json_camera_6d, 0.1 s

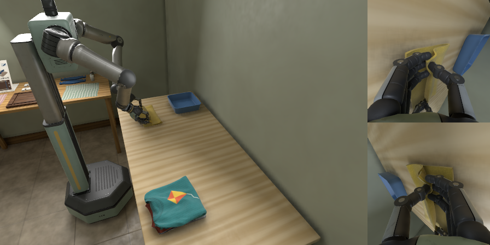R -267 -20 1542, 61 45 65, -71 67 21, 1, tips 0 -5 144, 23 2 144, 0 13 148, -23 3 145. L -351 -129 1698, 65 51 57, 68 -72 -13, 3, tips 0 7 143, 23 -4 144, 0 -13 148, -23 -4 145. Base. Camera 897, 0 -82 -57
{"right": {"position": [-0.267, -0.020, 1.542], "rotation": [0.339, 0.593, -0.731, -0.713, 0.668, 0.212], "gripper": 0.001, "thumb": [0.000, -0.005, 0.144], "index": [0.023, 0.002, 0.144], "middle": [0.000, 0.013, 0.148], "ring": [-0.023, 0.003, 0.145]}, "left": {"position": [-0.351, -0.129, 1.698], "rotation": [-0.348, -0.474, 0.809, 0.680, -0.721, -0.130], "gripper": 0.003, "thumb": [0.000, 0.007, 0.143], "index": [0.023, -0.004, 0.144], "middle": [0.000, -0.013, 0.148], "ring": [-0.023, -0.004, 0.145]}, "base": [0.000, 0.000, 0.000]}

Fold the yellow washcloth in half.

{"right": {"position": [-0.270, -0.020, 1.541], "rotation": [0.338, 0.593, -0.731, -0.713, 0.668, 0.212], "gripper": 0.000, "thumb": [0.000, 0.004, 0.139], "index": [0.023, 0.002, 0.144], "middle": [0.000, 0.000, 0.143], "ring": [-0.023, 0.001, 0.144]}, "left": {"position": [-0.353, -0.129, 1.697], "rotation": [-0.349, -0.474, 0.809, 0.680, -0.722, -0.129], "gripper": 0.000, "thumb": [0.000, -0.002, 0.139], "index": [0.023, -0.004, 0.144], "middle": [0.000, -0.003, 0.144], "ring": [-0.023, -0.002, 0.144]}, "base": [0.000, 0.000, 0.000]}
